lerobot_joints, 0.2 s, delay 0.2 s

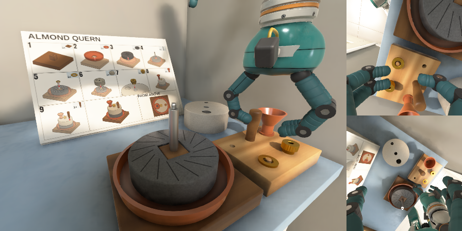R joints 129 35 -77 54 107 -105 158, 575 -47 1121, 0 0 -100, -33 -94 0, 126, tips 0 -75 146, 12 74 147, -12 75 146. L joints 106 21 -72 87 -94 89 140, 434 -105 895, 1 -5 -100, 60 80 -3, 41, tips 0 29 130, 12 -29 130, -12 -29 130. Torso joints 432. Base. Head 8 22. Camera 195 13 1005, 92 13 -37, 14 -99 0
{"right_j1.pos": 129.0, "right_j2.pos": 35.5, "right_j3.pos": -76.9, "right_j4.pos": 53.9, "right_j5.pos": 106.7, "right_j6.pos": -104.9, "right_j7.pos": 158.2, "right_grip.pos": 100, "right_thumb_x.pos": 0.0, "right_thumb_y.pos": -75.1, "right_thumb_z.pos": 145.6, "right_index_x.pos": 11.5, "right_index_y.pos": 74.2, "right_index_z.pos": 146.7, "right_middle_x.pos": -11.5, "right_middle_y.pos": 74.6, "right_middle_z.pos": 146.4, "left_j1.pos": 105.8, "left_j2.pos": 21.3, "left_j3.pos": -71.9, "left_j4.pos": 86.9, "left_j5.pos": -93.7, "left_j6.pos": 88.7, "left_j7.pos": 140.3, "left_grip.pos": 32, "left_thumb_x.pos": 0.0, "left_thumb_y.pos": 29.4, "left_thumb_z.pos": 129.7, "left_index_x.pos": 11.5, "left_index_y.pos": -28.5, "left_index_z.pos": 130.5, "left_middle_x.pos": -11.5, "left_middle_y.pos": -28.5, "left_middle_z.pos": 130.5, "t1.pos": 432.2, "forward.pos": 0.0, "left.pos": 0.0, "turn_left.pos": 0.0, "pan.pos": 7.9, "tilt.pos": 21.9}

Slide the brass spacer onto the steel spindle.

{"right_j1.pos": 128.9, "right_j2.pos": 35.5, "right_j3.pos": -76.8, "right_j4.pos": 53.9, "right_j5.pos": 106.7, "right_j6.pos": -104.8, "right_j7.pos": 158.2, "right_grip.pos": 100, "right_thumb_x.pos": 0.0, "right_thumb_y.pos": -75.6, "right_thumb_z.pos": 145.3, "right_index_x.pos": 11.5, "right_index_y.pos": 73.6, "right_index_z.pos": 146.7, "right_middle_x.pos": -11.5, "right_middle_y.pos": 74.5, "right_middle_z.pos": 146.4, "left_j1.pos": 104.8, "left_j2.pos": 15.3, "left_j3.pos": -74.9, "left_j4.pos": 80.1, "left_j5.pos": -96.0, "left_j6.pos": 88.3, "left_j7.pos": 154.8, "left_grip.pos": 33, "left_thumb_x.pos": 0.0, "left_thumb_y.pos": 29.6, "left_thumb_z.pos": 129.7, "left_index_x.pos": 11.5, "left_index_y.pos": -28.8, "left_index_z.pos": 130.3, "left_middle_x.pos": -11.5, "left_middle_y.pos": -28.8, "left_middle_z.pos": 130.3, "t1.pos": 432.2, "forward.pos": -0.1, "left.pos": 0.0, "turn_left.pos": 0.0, "pan.pos": 7.9, "tilt.pos": 21.9}
